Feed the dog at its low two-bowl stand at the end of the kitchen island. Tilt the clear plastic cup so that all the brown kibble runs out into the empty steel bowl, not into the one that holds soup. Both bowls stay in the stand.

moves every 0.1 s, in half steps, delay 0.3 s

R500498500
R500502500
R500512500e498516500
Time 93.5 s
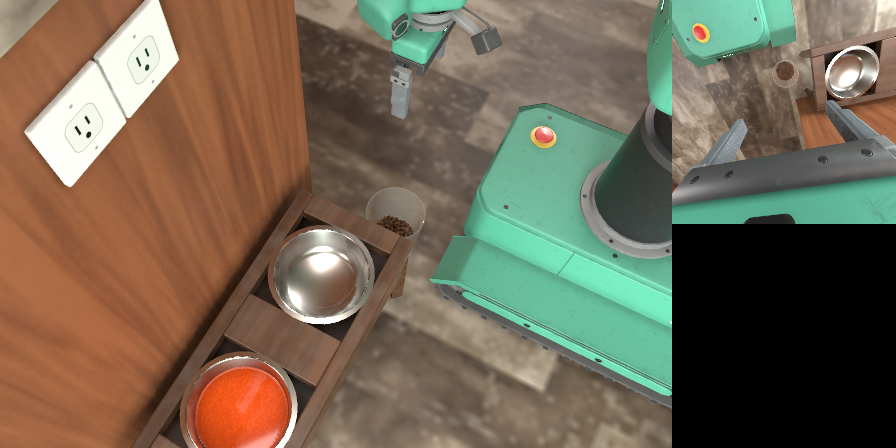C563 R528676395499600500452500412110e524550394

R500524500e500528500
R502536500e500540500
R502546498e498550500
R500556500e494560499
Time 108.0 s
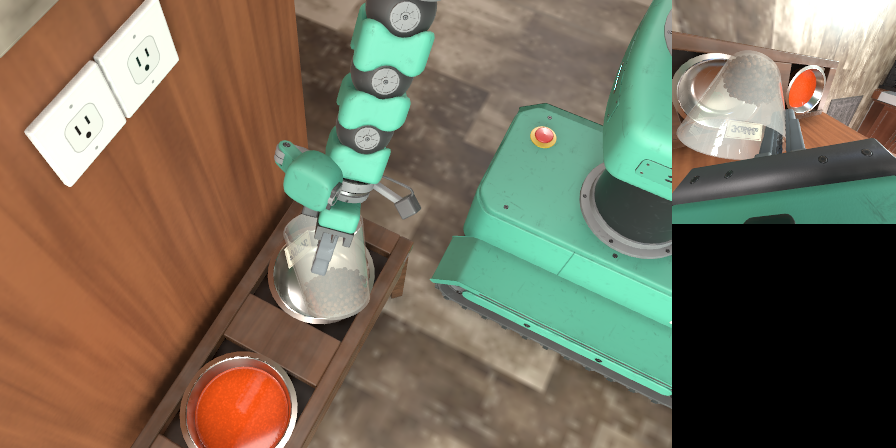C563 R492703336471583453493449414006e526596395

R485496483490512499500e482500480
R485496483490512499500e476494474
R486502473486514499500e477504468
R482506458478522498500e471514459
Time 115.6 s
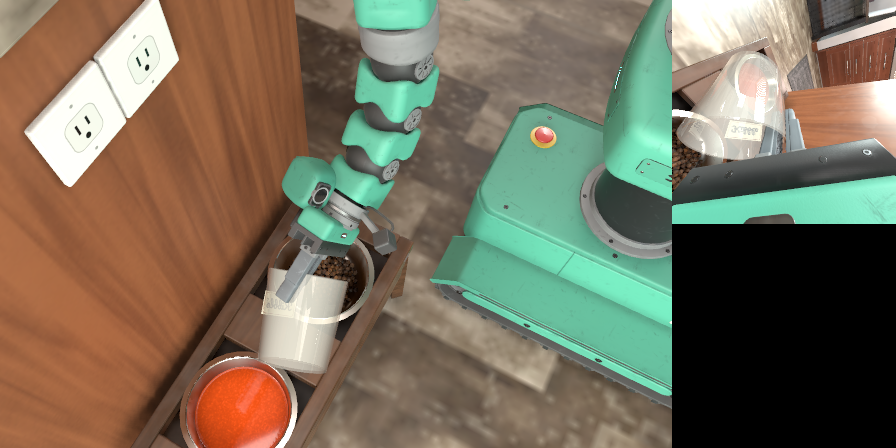C563 R482703325448549430468413462006e516614387

R531492535522470500500
R535494537524470500500
R537494539524470502500
R539496541522470504500
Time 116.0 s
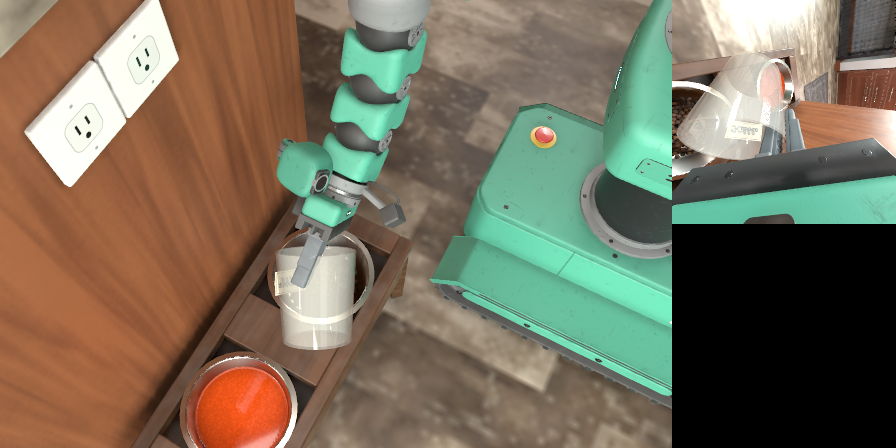C563 R487701331463562431478422441006e515602388

R540498544520470506500
R544498546520470506500
R546498548522470506500
R546498550521470508500
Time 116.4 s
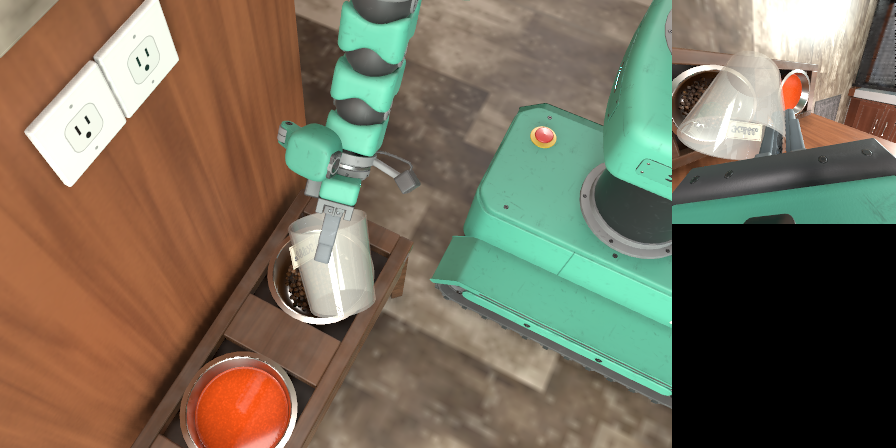C563 R495701340476574437495434425006e516593388

R548500552519468510500
R548504552517468510500
R552506553517468510500
R552504553517470512500
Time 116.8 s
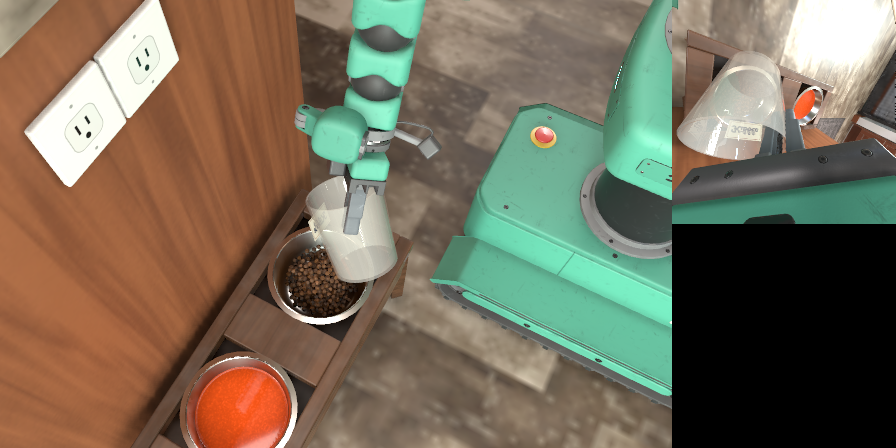C563 R505701351484582445517447417006e519587388

R550506552515470513500e518498506
R548510552515468513500
R550514550513468513500
R550514549513468513500
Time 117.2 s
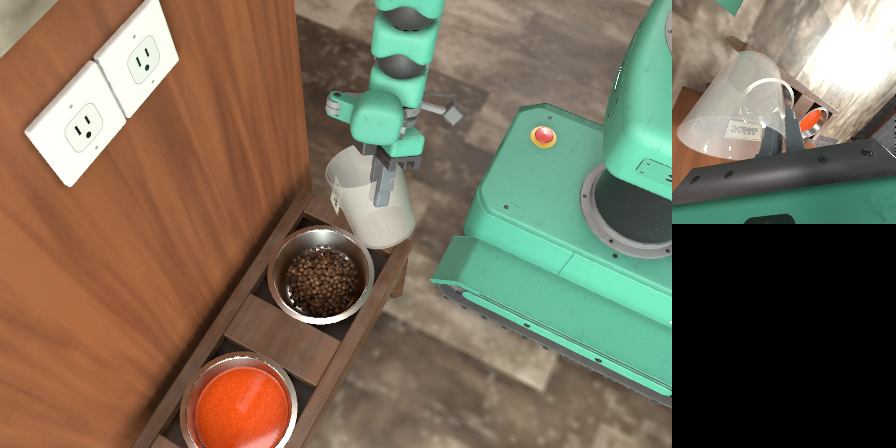C563 R514702361488587452537459417006e522584389

R544518546513468515500
R542524544511468515500
R540528544509468515500
R537530541509468517500
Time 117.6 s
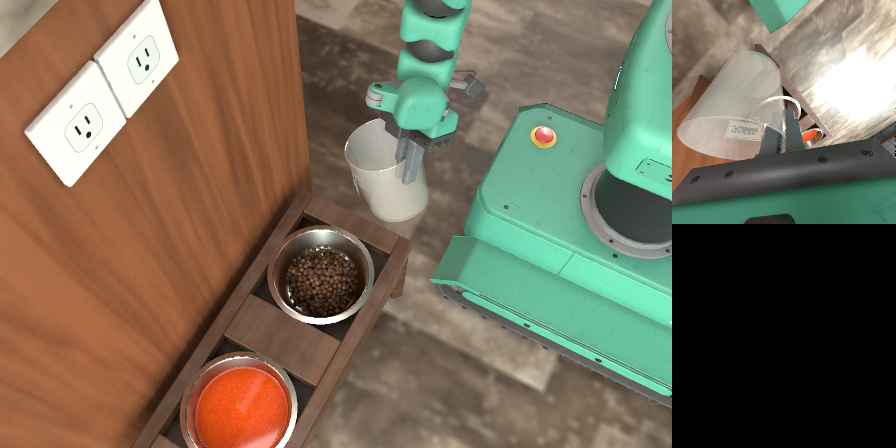C563 R526706374488591459563475427006e526587387

R531534537507468517500
R527538532507468515500
R524544528505468514500e501554534
R520548526503466514500e495548554
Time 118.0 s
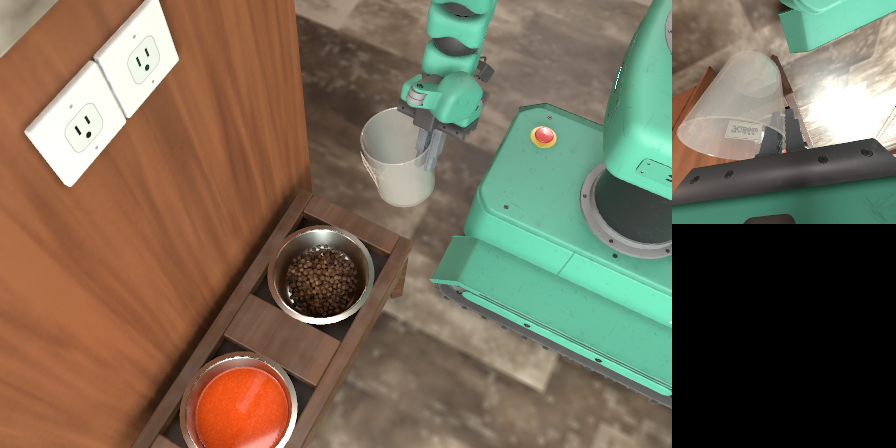C563 R534713383486592462582489444006e530598382

R512550523501466512500e495544558
R508552519501464510500e492542566
R509554515501464506500e487538575
R505556514502464504500e485536585
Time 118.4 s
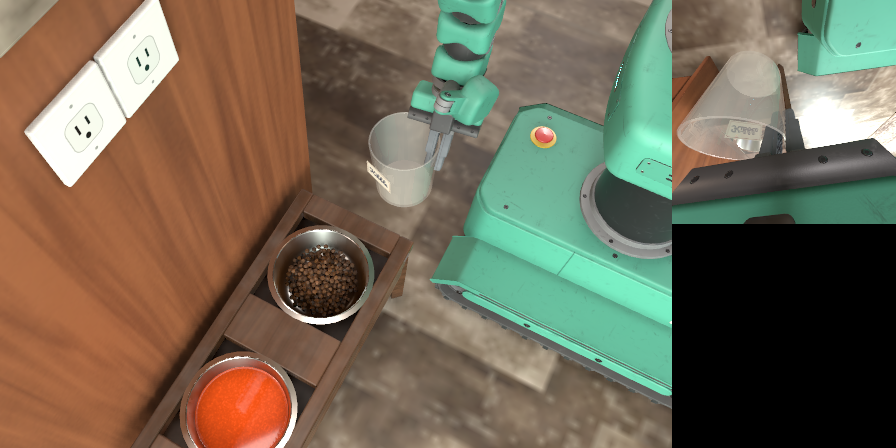C563 R539723389486591461594500467006e531610388

R505560514500464502500
R503562516500464500500
R505568512500464500500
R499570512500464500500
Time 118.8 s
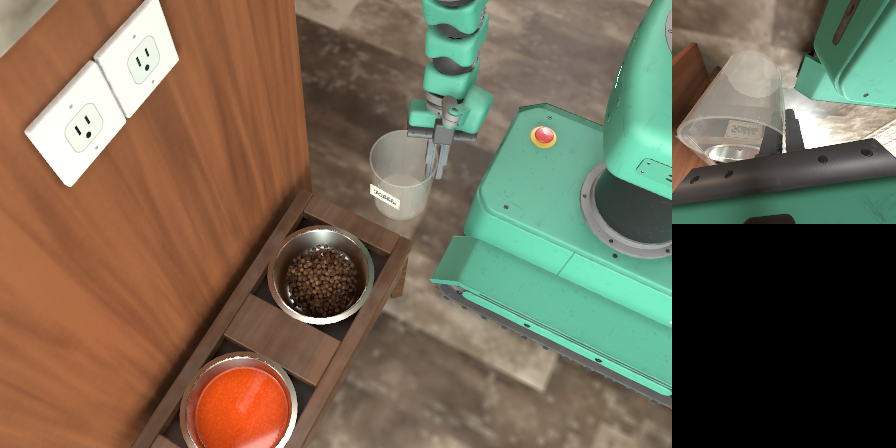C563 R540737393493590458600504494006e529619405

R497570510502468500500
R495568508502472502500
R495570506502474502500
R494578501502478502500
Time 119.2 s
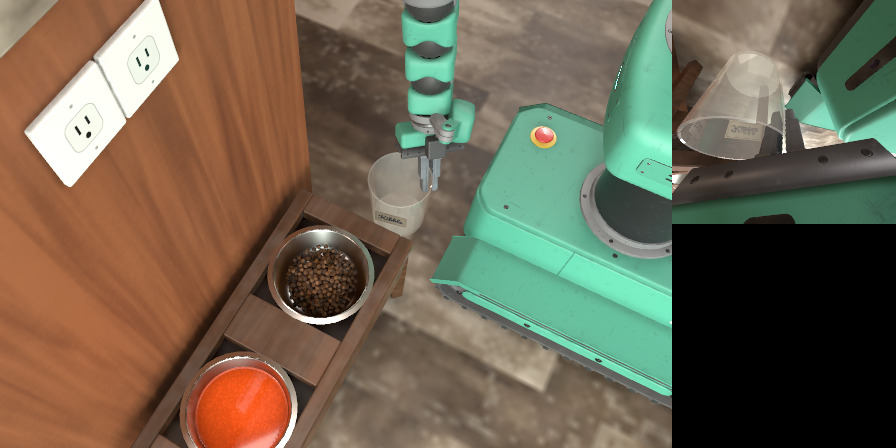C563 R540753396506590457597504522006e529632423

R496578502502484502500
R498560500502492500500
R502542496
R498526498500498500500
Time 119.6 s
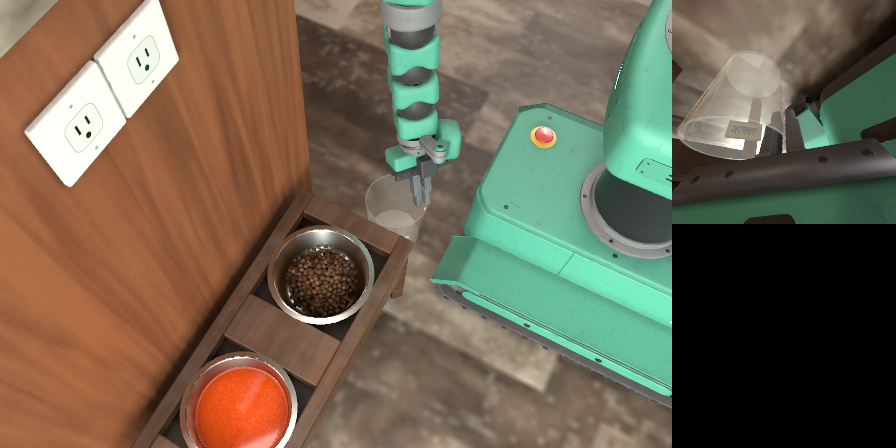C563 R539771398513590459592505539006e526649432

R500514498
R502506498
hold
R504498496
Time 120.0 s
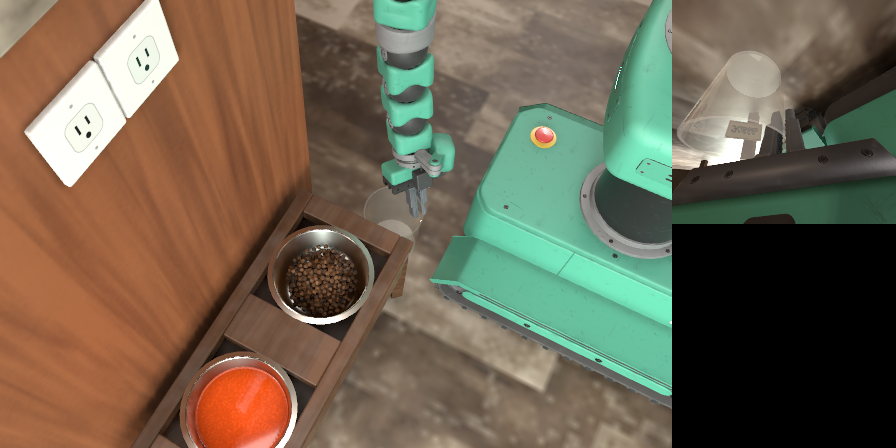C563 R538780398514591460591504542006e526660431

hold
R504498496500500500540
R504498496500500500540
R502498498500500498540
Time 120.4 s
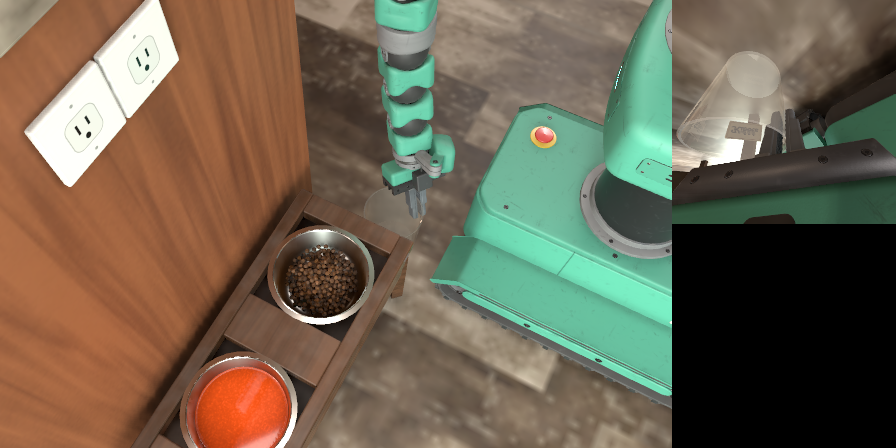C563 R538781398514591460591505542006e526661432

R500496498500500498522
R500496498
hold
R500492502
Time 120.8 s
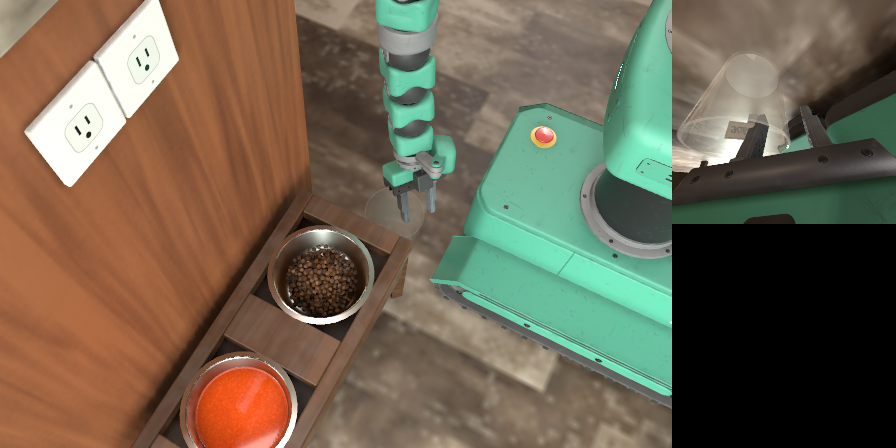C563 R539781398514591460591505542046e526661432

R497474510
R494454520
R492434527
R487418531
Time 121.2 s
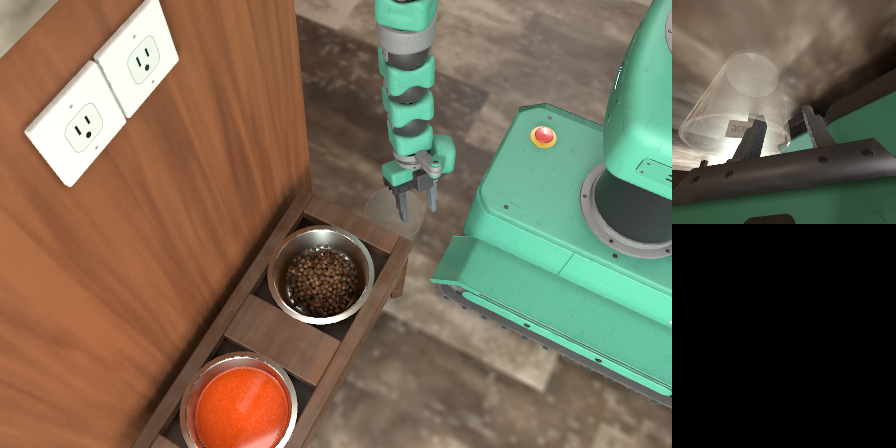C563 R538780398514591460591505542052e526661432

R487412529
R490410525
R490412523
R492416521
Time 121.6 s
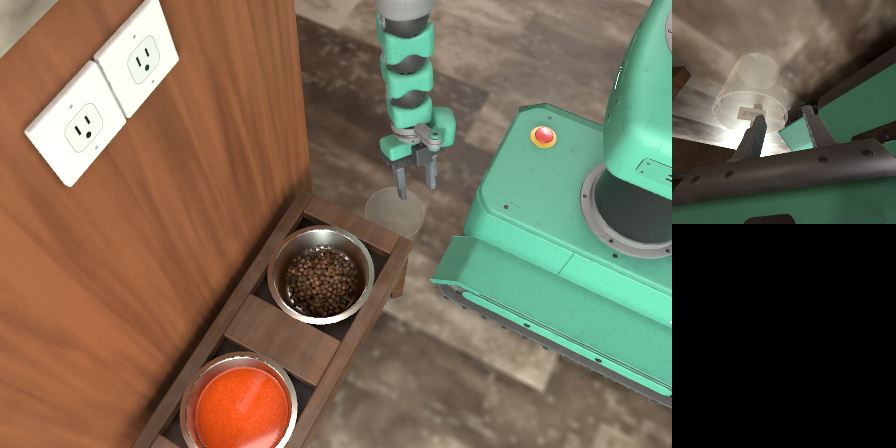C563 R537765404513591461591505542052e524647435

R494432518
R495452512
R497476506
hold
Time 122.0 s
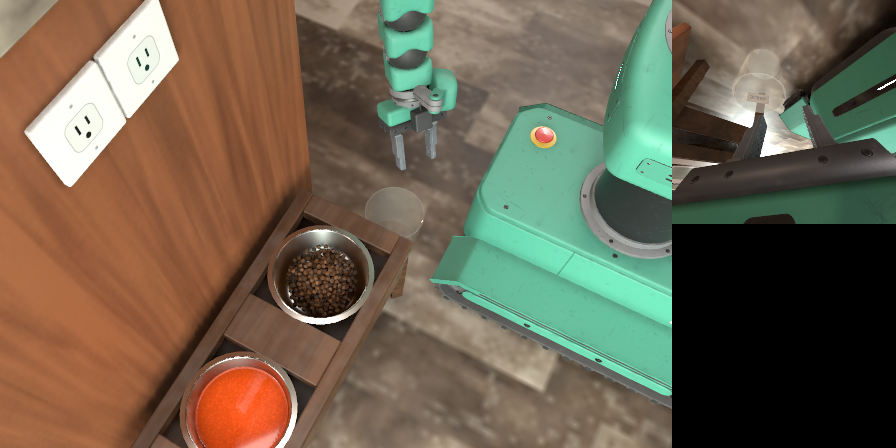C563 R535748408513591461591505542052e523628437

hold
hold
hold
hold
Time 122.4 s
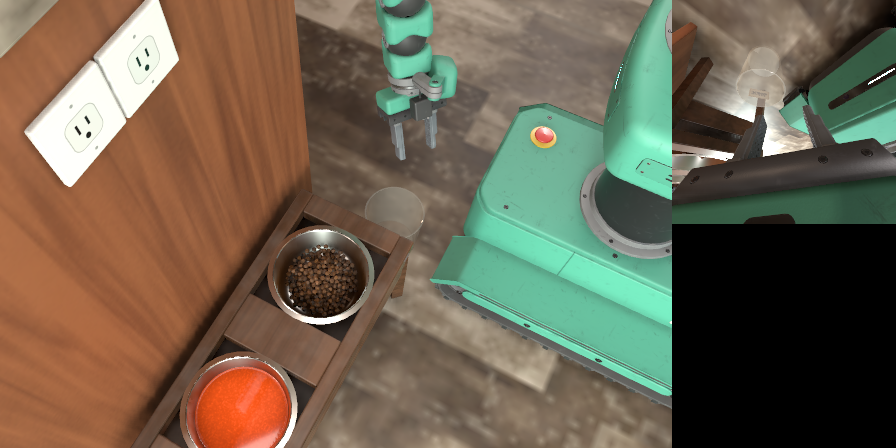C563 R535742410514591460591505542052e523622437

hold
hold
hold
hold
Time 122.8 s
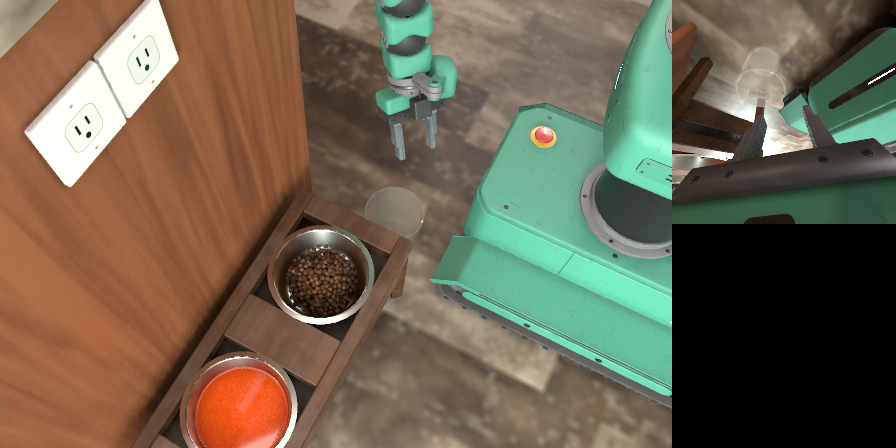C563 R534742410514591460591504542052e523622437

hold
hold
hold
hold
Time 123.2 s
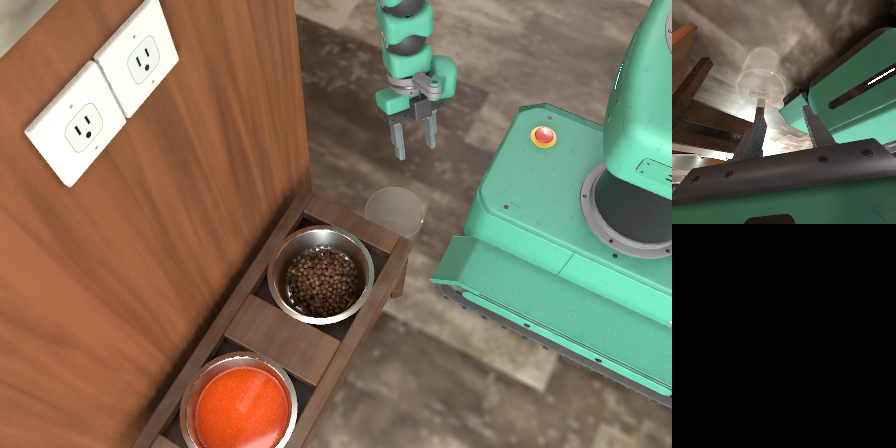C563 R534742410514591460591504542052e523622437

done
